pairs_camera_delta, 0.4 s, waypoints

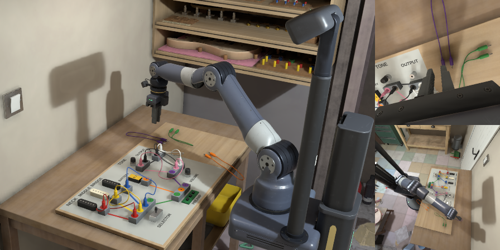R -135 -23 2153, -10 91 39, 45 -31 84, 17. Base. Camera 1035, 5 -90 -43

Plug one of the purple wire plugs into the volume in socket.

position x=-6 y=+64 z=+39 rotation rx=+1.6 ry=+4.3 rz=-0.9 | base forward=+0 left=+0 turn_left=+0.0
